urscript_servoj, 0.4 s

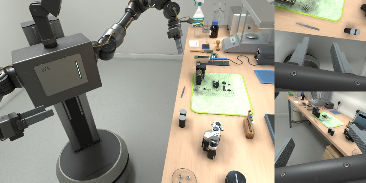R joints 73 45 -42 107 -49 43 -123, 479 -112 317, -18 98 -12, 89 21 40, 110. L joints 49 126 -31 119 -68 29 -26, 294 594 240, 45 -5 -89, 63 -69 36, 44. Torso joints 553. Camera 1049 -57 704, -73 35 -59, 50 86 -10
servoj([1.2755, 0.7912, -0.7334, 1.8657, -0.8486, 0.7440, -2.1405]) # right
rq_move(0) # right
servoj([0.8521, 2.1985, -0.5428, 2.0791, -1.1858, 0.5098, -0.4508]) # left
rq_move(153) # left
set_torso([0.553])

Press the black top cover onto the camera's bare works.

servoj([1.2748, 0.7908, -0.7347, 1.8644, -0.8489, 0.7450, -2.1430]) # right
servoj([0.3087, 2.1366, -0.3637, 1.6925, -1.2040, 0.5585, -0.1747]) # left
